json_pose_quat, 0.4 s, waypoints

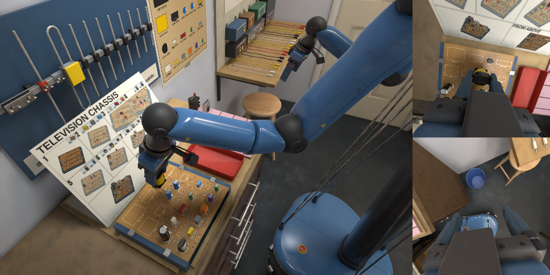R 456 -159 117, 30 0 -96, 0 -100 0, 94. L 471 612 154, 26 5 -97, 21 -98 1, 40. Base. Camera 64 842 707, 49 -53 -69, -76 -64 -4
{"right": {"position": [0.456, -0.159, 0.117], "rotation": [0.001, -0.989, -0.002, -0.149], "gripper": 0.094}, "left": {"position": [0.471, 0.612, 0.154], "rotation": [0.011, -0.986, -0.104, -0.131], "gripper": 0.040}, "base": [0.000, 0.000, 0.000]}

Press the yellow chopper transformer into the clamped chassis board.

{"right": {"position": [0.456, -0.159, 0.116]}, "left": {"position": [0.438, 0.682, 0.118], "rotation": [0.014, -0.986, -0.102, -0.131], "gripper": 0.030}, "base": [0.000, 0.001, 0.000]}
